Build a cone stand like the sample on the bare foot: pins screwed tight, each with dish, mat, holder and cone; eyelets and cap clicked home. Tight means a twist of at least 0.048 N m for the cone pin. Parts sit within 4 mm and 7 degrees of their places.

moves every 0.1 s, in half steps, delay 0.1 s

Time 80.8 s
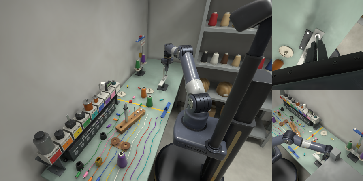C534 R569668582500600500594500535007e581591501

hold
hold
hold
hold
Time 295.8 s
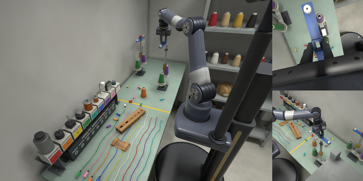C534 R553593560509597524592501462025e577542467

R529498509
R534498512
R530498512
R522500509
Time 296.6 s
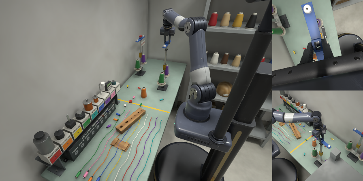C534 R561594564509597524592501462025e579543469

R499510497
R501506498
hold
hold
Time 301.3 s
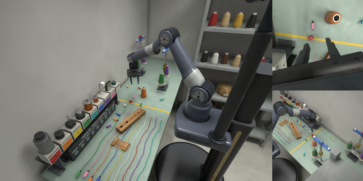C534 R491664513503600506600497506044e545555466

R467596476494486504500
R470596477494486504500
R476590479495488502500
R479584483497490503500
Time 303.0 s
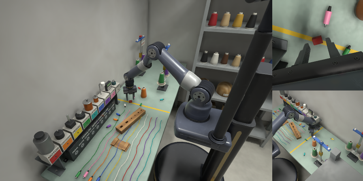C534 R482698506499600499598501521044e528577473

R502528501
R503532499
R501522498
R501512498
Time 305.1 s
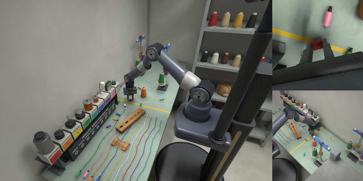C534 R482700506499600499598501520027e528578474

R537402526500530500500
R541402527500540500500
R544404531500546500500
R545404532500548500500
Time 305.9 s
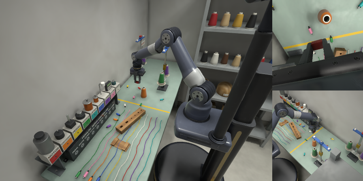C534 R499660519500600499593500463027e549555470

R554410537500550500500
R554416537500548500500
R555416540501548498500
R555418540501548498500
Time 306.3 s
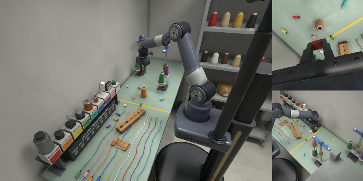C534 R510640527499600499572501431027e560548467

R558416543500550500500
R560418544500550500500
R562418545500550500500
R562422545500550500500
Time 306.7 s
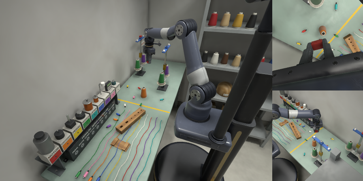C534 R523622537499600500542500409027e567545467

R565424546500550500500
R567430547500550500500
R570432550501550498500
R570438550501548498500
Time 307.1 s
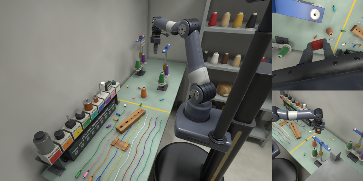C534 R537605547499600500505500400027e572545470

R568446550500546500500
R564460545500542500500
R548484535500532500500
R530502521500520500500
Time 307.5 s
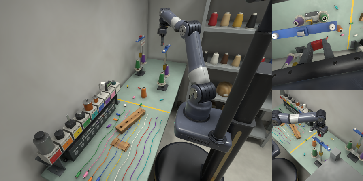C534 R551594558499600500471500404027e576549479

R514506508500508500500
hold
R501498498501500498500
R499498497
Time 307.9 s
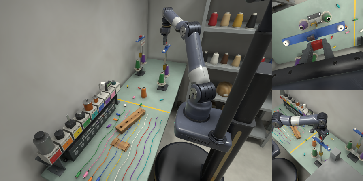C534 R556595561499600500462499408027e578551481

R499500497500500500500
R503500499
R516500504
R526500511
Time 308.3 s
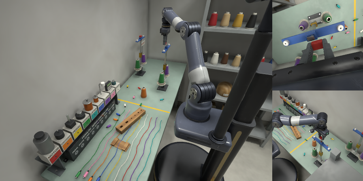C534 R556595561499600500462500408027e578551481

R524500510
R516502504
R506506500
R503508499
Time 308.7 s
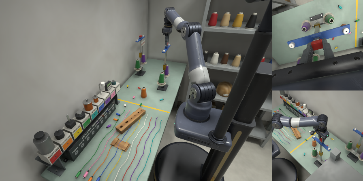C534 R560595563499600500462499408027e579551482

R501512498
R499512497
R499506497
hold
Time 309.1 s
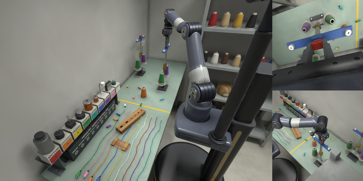C534 R560598563499600500462500408027e579551482

hold
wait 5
R502504496
R502508496
R501508498
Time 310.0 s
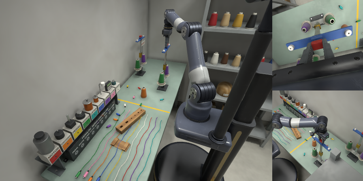C534 R560598563499600500462500408027e579551482

R501506498
R501508498
R501510498
R501514498
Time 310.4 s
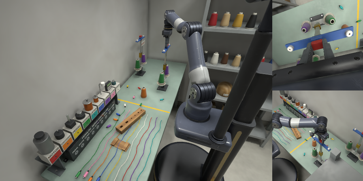C534 R560599563499600500462500408027e580550481

R500516500
R500518500
R500520500
hold
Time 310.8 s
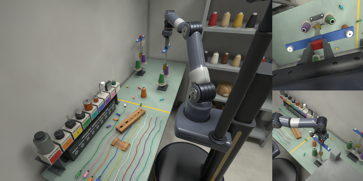C534 R560599563499600501462500408027e580550481

hold
R499512502
R500504500
R500498500
R500492500
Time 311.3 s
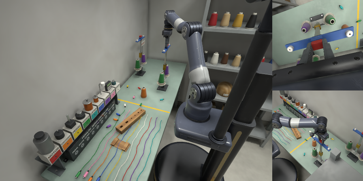C534 R560599563499600500462500408027e580551481

R501490498
hold
hold
hold
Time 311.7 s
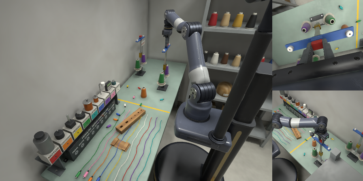C534 R560598563499600500462500408027e580551482

R501500498
R501502498500500500514
hold
hold
R499498497
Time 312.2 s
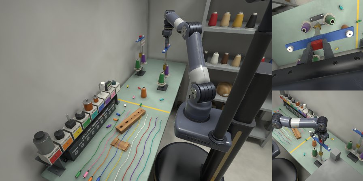C534 R560599563499600500462499408027e580551482

hold
R501498498
hold
hold
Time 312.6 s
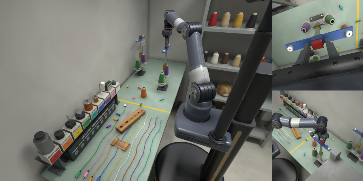C534 R560599563499600500462500408041e580551482

hold
hold
R501480498
R500458494500500500529
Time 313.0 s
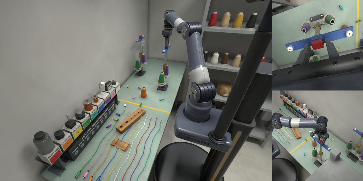C534 R560599563499600500462500408041e580551482

R505438478
R509428456
R514434439
R516444429
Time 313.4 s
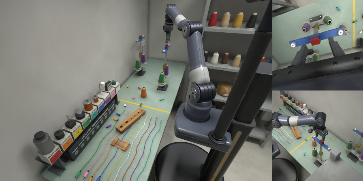C534 R561587559499600500462500408062e580549479

R514460439
R510474459
R505488483
hold
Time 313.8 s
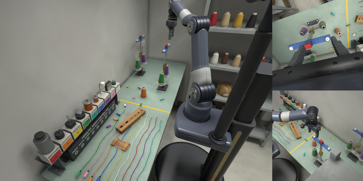C534 R564578546499600500462500408070e583541467

R500500500
hold
hold
hold
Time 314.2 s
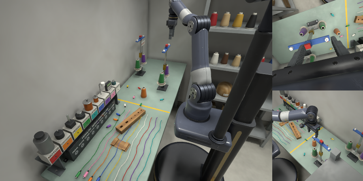C534 R564578546499600500462500408070e583541467

hold
hold
hold
hold
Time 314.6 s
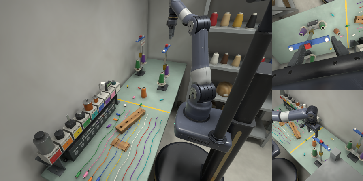C534 R564578546499600500462499408070e583541467

hold
hold
hold
hold
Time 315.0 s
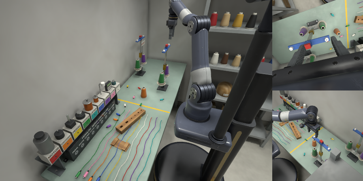C534 R564578546499600500462499408070e583541467

done
